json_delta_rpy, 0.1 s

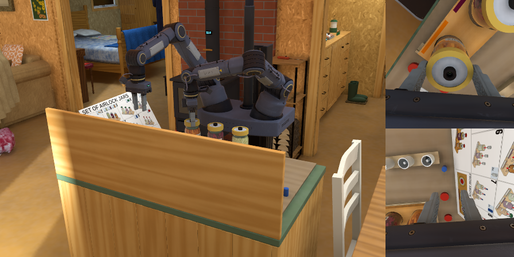R 577 -255 250, 0 0 -100, 0 -100 0, 36. L 379 -107 145, -1 1 -100, 80 59 0, 72. Base. Camera 1903 857 783, -79 -50 -35, -52 85 -3

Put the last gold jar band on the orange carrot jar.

{"left": {"grip": 0.77}}
